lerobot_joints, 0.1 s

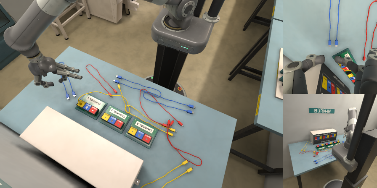R joints 38 57 -12 69 -142 -67 1, 564 -459 146, 6 10 -99, -78 63 1, 26, tips 0 -26 158, 30 121 160, 0 24 160, -30 124 157. Torso joints 902. Base. Camera 778 136 839, -44 -20 -87, -43 90 1
{"j1.pos": 38.0, "j2.pos": 57.2, "j3.pos": -12.2, "j4.pos": 69.1, "j5.pos": -141.5, "j6.pos": -67.2, "j7.pos": 1.0, "grip.pos": 17, "thumb_x.pos": 0.0, "thumb_y.pos": -25.7, "thumb_z.pos": 157.5, "index_x.pos": 30.3, "index_y.pos": 121.3, "index_z.pos": 160.0, "middle_x.pos": 0.0, "middle_y.pos": 23.6, "middle_z.pos": 160.0, "ring_x.pos": -30.3, "ring_y.pos": 124.3, "ring_z.pos": 157.1, "t1.pos": 901.6, "forward.pos": 0.0, "left.pos": 0.0, "turn_left.pos": 0.0}

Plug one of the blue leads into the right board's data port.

{"j1.pos": 37.7, "j2.pos": 57.8, "j3.pos": -12.6, "j4.pos": 69.3, "j5.pos": -141.7, "j6.pos": -65.8, "j7.pos": 0.9, "grip.pos": 17, "thumb_x.pos": 0.0, "thumb_y.pos": -25.5, "thumb_z.pos": 157.6, "index_x.pos": 30.3, "index_y.pos": 124.7, "index_z.pos": 156.7, "middle_x.pos": 0.0, "middle_y.pos": 23.7, "middle_z.pos": 160.0, "ring_x.pos": -30.3, "ring_y.pos": 123.8, "ring_z.pos": 157.0, "t1.pos": 901.7, "forward.pos": 0.0, "left.pos": 0.0, "turn_left.pos": 0.0}
